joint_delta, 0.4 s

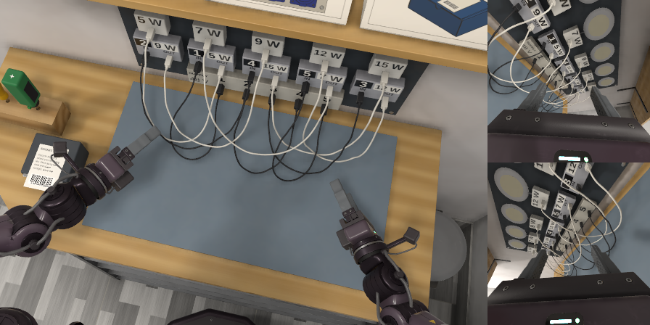R joints 59 74 -119 113 43 -4 -52, 499 -213 208, 85 48 -21, 4 -45 -89, 79. L joints 55 86 -101 128 29 -9 -52, 497 201 298, 85 -48 -20, -4 -45 89, 79. Torso joints 839. Base. Camera 149 -68 1202, 35 7 -93, 21 -98 0

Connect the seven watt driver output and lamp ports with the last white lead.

done
